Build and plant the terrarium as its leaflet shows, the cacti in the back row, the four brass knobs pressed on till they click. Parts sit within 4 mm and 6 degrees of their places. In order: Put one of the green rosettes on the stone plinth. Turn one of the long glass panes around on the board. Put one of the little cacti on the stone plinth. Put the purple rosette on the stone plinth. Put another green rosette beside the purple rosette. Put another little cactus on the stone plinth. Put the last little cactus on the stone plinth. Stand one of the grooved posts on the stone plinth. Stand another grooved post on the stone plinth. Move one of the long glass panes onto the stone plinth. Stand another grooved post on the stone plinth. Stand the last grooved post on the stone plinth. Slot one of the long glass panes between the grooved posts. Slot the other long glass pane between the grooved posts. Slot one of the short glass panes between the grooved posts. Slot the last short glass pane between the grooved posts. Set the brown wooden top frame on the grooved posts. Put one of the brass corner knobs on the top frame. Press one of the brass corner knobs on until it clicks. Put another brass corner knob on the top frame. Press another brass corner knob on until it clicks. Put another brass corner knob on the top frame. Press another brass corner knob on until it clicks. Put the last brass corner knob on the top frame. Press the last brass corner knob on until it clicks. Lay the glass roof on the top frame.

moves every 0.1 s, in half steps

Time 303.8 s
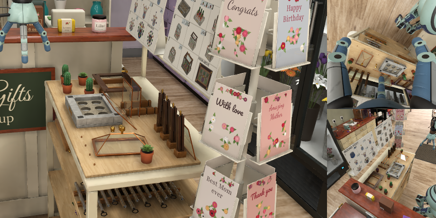C522 R401599598499600500471499596142t500418647i571541647m429541647e334531651

hold
B501498500
B504494501
B507489503
B511483504
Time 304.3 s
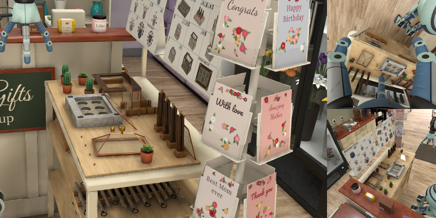C522 R404599596499600500470500596142t500418647i571541647m429541647e336531649

B514477505
B516473505
B518470506
B521467507
B522466508
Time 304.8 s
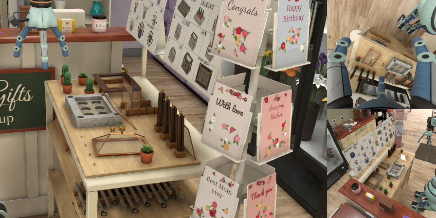C522 R419599585499600500468500595142t500418647i571541647m429541647e349531638

B522464508
B522464508
B521466507
B521468507
B519471506
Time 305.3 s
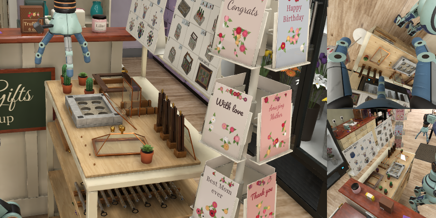C522 R438599574499600500466499594142t500418647i571541647m429541647e366531624

B516474506
B513479505
B510484503
B506489502
hold
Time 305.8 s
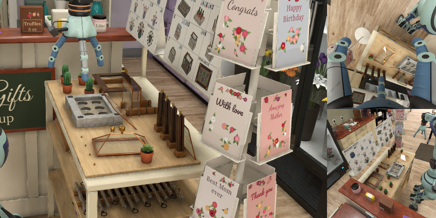C522 R448599568499600500464499593142t500418647i571541647m429541647e376531617

hold
hold
hold
hold
hold
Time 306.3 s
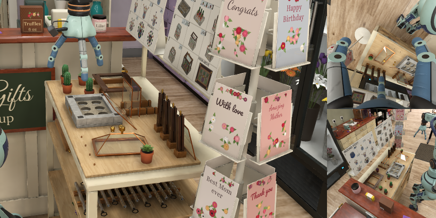C522 R447599568499600500464499593142t500418647i571541647m429541647e376531617

hold
hold
R506508502500506500500t500509500i492495500m508495500
R513516506500514500500t500512500i490494500m510494500
R520524510500524500500t500511500i491495500m509495500
R526530513500532500500t500508499i491495499m509495499
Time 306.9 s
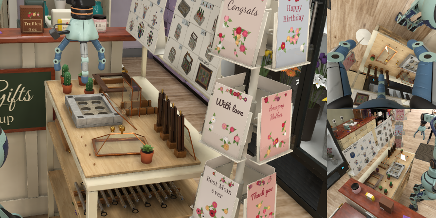C522 R450602570499600500474500597124t500430647i561535647m439535647e378532616

R529536515500536500500t500506500i491495500m509495500
R529538515501536499500t500505500i491495500m509495500
R529538515501536499500t500506500i490494500m510494500
R529536515500536500500t500507500i490494500m510494500
R529536515500536500500t500508500i490494500m510494500
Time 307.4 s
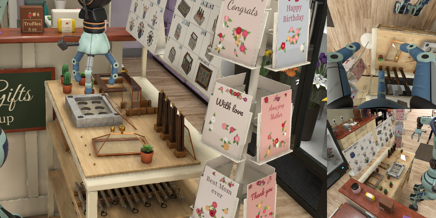C522 R457612574499600500508500600095t500440647i546527647m454527647e384534614

R531536517501536499500t500508500i490494500m510494500
R529538515500536497500t500508500i490494500m510494500
R529538515500536500500t500508500i491495500m509495500
R529536515500536500500t500509500i495498500m505498500
R532536515500536500500t500512500i496498500m504498500
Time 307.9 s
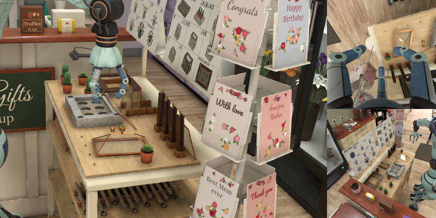C522 R466622578499600500541500591066t500453647i533519647m467519647e390537613

R529538515501536499500t500504500
R529538515500536497500t500506499i490494497m510494497
R529538515500538500500t500505500i499500500m501500500
R531536517500538500500t500507499i494496498m506496498
R531536517501536499500t500502500i504502501m496502501
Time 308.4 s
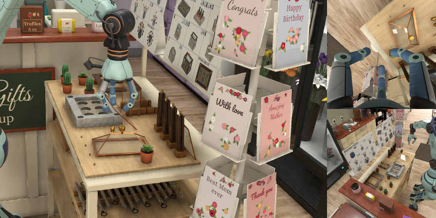C522 R474632582499600500570500571050t500464646i527516646m473516646e398541612

R529536515501536499500
R529536515500536500500
R529538515500536500500
R531538514499536499500
R531538517500536497500
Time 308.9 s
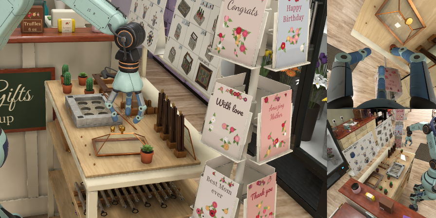C522 R482642586499600500590501544054t500464646i531518647m469518647e407546611

R529538515501536499500
R531536517500536500500
R529536515500536500500
R529538515501536499500
R529538515501536499500
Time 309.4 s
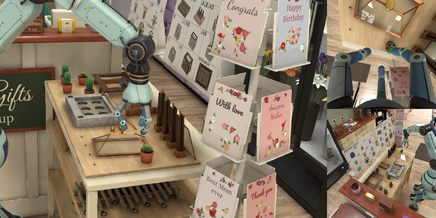C522 R490653591500600500599500511055t500464646i531518647m469518647e415553611

R532536515500536500500
R529536515500536500500
R526534513499532499500
R519524509500524497500
R513516506501516499500
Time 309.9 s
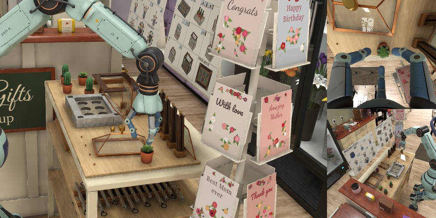C522 R498661594500600500598500481055t500464646i531518647m469518647e422560611

hold
R501502501500502500500
hold
hold
hold
R504510496
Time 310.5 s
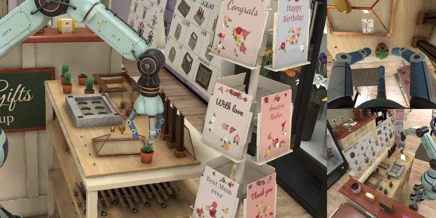C522 R498662595500600500597500477055t500464646i531518647m469518647e423561611

R505524491
R505536491
R501540496
R499536499
R500528500
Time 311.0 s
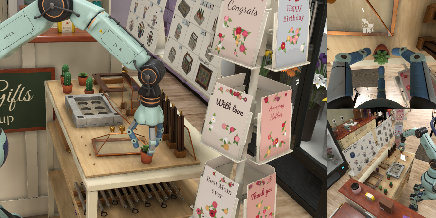C522 R499671593500600500597500477055t500464646i531518647m469518647e426565610

R500514500
hold
hold
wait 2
Rt500504500i496498500m504498500
hold
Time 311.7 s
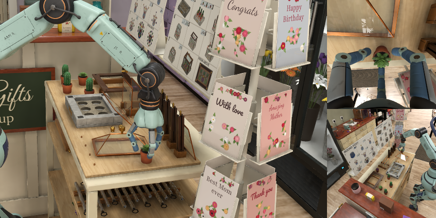C522 R499673593500600500597500477053t500465646i530517647m470517647e427566610

Rt500504500i496498500m504498500
Rt500504500i496498500m504497500
Rt500504500i496498500m504497500
Rt500504500i496497500m504498500
Rt500504500i500499500m500501500
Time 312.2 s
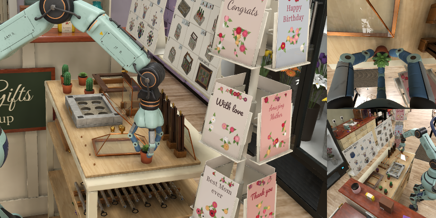C522 R499673593500600500597500477041t500472646i525514647m475514647e427566610

Rt500501500i497498499m504498499
Rt500506498i490494496m510494496
Rt500511496i484491493m517490493
Rt500513495i483491492m517490492
hold
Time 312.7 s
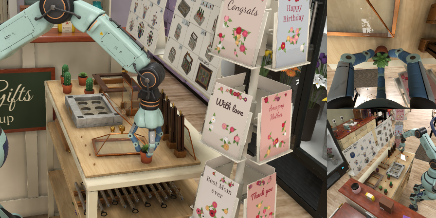C522 R499673593500600500597500477037t500473646i523513646m476513646e427566610

hold
R500480500i485491493
R500456500
R499428501
R493414507500504500500
